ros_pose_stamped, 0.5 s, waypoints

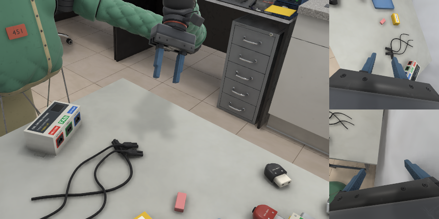R 295 -618 258, 64 -23 -73, 12 -91 39, 110. L 743 -43 171, 25 -62 -74, -66 -67 34, 45. Camera 1099 -670 572, -40 71 -58, 85 53 6
right_pose: {position: {x: 0.2948, y: -0.6180, z: 0.2577}, orientation: {x: 0.922, y: 0.125, z: 0.325, w: 0.169}}
right_gripper: {position: 0.1100}
left_pose: {position: {x: 0.7433, y: -0.0429, z: 0.1705}, orientation: {x: 0.883, y: -0.301, z: 0.236, w: 0.273}}
left_gripper: {position: 0.0449}

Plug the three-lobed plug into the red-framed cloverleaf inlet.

right_pose: {position: {x: 0.2951, y: -0.6188, z: 0.2569}, orientation: {x: 0.922, y: 0.125, z: 0.325, w: 0.168}}
left_pose: {position: {x: 0.6982, y: -0.1600, z: 0.0921}, orientation: {x: 0.965, y: -0.250, z: 0.053, w: 0.062}}
left_gripper: {position: 0.0340}
